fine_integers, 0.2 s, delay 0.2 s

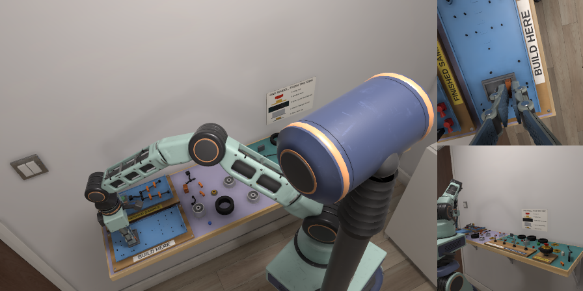R 523 381 60, -1 -1 -100, -94 35 1, 8. Base. Camera -161 460 1005, 57 -43 -70, -68 -72 -11
52266,38088,5982,17852,-25707,15,758,0,0,0

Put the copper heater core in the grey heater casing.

52120,38061,5727,17865,-25715,17,0,1,1,0
